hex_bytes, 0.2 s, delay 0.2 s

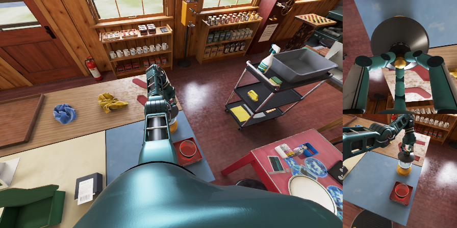R -26 630 522, 0 100 0, -93 0 37, 22, tips 0 -19 152, 17 10 152, -17 10 151. Camera 1710, 0 81 58, 100 0 0

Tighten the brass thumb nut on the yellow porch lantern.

8088038027F78082B7D1D8007F280381280A7F8800800800
